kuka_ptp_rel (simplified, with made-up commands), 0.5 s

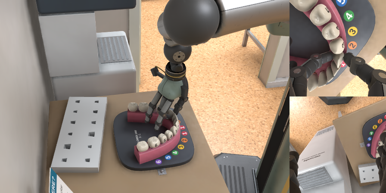R joints 118 12 -99 128 -70 20 118, 337 -1 271, 0 0 -100, 0 100 0, 126, tips 0 -75 145, 23 74 147, 0 74 147, -23 74 147. L joints 98 43 -126 129 -61 -14 -145, 368 207 71, 1 0 -100, -71 -70 -1, 15, tips 0 18 144, 23 -78 145, 0 -15 146, -23 -78 145. Torso joints 784. Camera 364 1017 790, 9 -77 -63, -99 -12 2

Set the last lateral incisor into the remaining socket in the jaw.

R: PTP_REL {A1 -0.07, A2 -0.01, A3 -0.06, A4 0.05, A5 0.03, A6 -0.13, A7 0.03}
L: PTP_REL {A1 5.81, A2 1.07, A3 1.39, A4 3.47, A5 -2.81, A6 4.93, A7 2.72}
L: GRIP(35.8)
L: SET_thumb({thumb_x 0.0, thumb_y 9.7, thumb_z 1.5})
L: SET_index({index_x 0.0, index_y -21.9, index_z -13.0})
L: SET_middle({middle_x 0.0, middle_y -11.9, middle_z 0.6})
L: SET_ring({ring_x 0.0, ring_y -21.1, ring_z -12.6})
